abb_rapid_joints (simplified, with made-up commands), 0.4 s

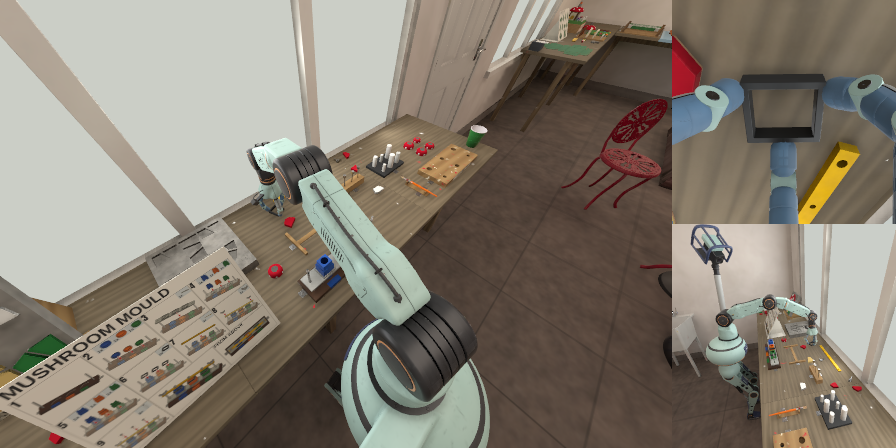R joints 11 63 50 2 60 1, 656 -135 35, 1 0 -100, 97 -23 1, 48, tips 0 -35 147, 31 16 147, -22 12 148. Torso joints 298. Base. Camera 24 155 725, 44 -45 -78, -72 -70 0
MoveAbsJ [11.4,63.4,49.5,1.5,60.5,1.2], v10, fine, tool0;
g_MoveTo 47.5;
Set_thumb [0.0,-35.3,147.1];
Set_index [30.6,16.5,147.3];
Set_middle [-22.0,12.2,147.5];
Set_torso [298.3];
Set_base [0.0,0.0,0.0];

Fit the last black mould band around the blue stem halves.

MoveAbsJ [11.7,46.3,72.2,1.5,54.8,-10.9], v300, fine, tool0;
g_MoveTo 32.5;
Set_thumb [0.0,-26.2,145.1];
Set_index [20.2,9.4,144.1];
Set_middle [-12.4,7.0,144.0];
Set_base [0.1,-0.1,0.0];
